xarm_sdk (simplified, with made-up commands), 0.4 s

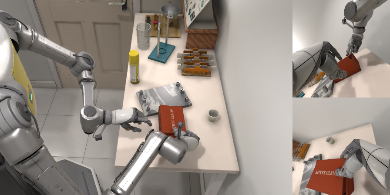R 661 -251 85, 15 85 -50, 82 -39 -42, 27, tips 13 19 134, 17 77 135, 7 47 74, -11 44 66. L 511 -178 99, 64 -21 -74, -71 23 -67, 27, tips 14 -21 134, 16 -82 136, 7 -47 80, -11 -43 71. Base. Camera 262 -780 1011, 27 61 -74, 92 -39 0
right.set_servo_cartesian([661.5, -251.2, 85.2, -139.7, -49.2, 32.1])
right.set_gripper_position(220)
right.move_thumb(13.5, 19.4, 133.6)
right.move_index(16.6, 77.4, 134.7)
right.move_middle(7.0, 47.3, 74.3)
right.move_ring(-10.5, 44.1, 65.9)
left.set_servo_cartesian([511.3, -178.1, 98.6, -137.9, 0.0, -107.9])
left.set_gripper_position(225)
left.move_thumb(13.6, -20.5, 134.4)
left.move_index(16.0, -81.5, 135.7)
left.move_middle(7.2, -46.9, 80.1)
left.move_ring(-10.8, -43.2, 70.8)
base.move(0.0, 0.0, 0.0)

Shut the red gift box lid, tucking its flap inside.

right.set_servo_cartesian([658.4, -249.8, 77.6, -151.6, -53.7, 41.5])
right.set_gripper_position(218)
right.move_thumb(13.5, 19.5, 134.5)
right.move_index(16.6, 77.4, 135.7)
right.move_middle(7.0, 47.3, 77.1)
right.move_ring(-10.5, 44.1, 68.7)
left.set_servo_cartesian([485.2, -170.1, 110.4, -137.9, 0.1, -107.8])
left.set_gripper_position(428)
left.move_thumb(10.5, -2.8, 133.9)
left.move_index(16.0, -99.7, 135.2)
left.move_middle(7.1, -47.1, 79.7)
left.move_ring(-10.8, -43.4, 70.7)
base.move(0.0, 0.1, 0.0)
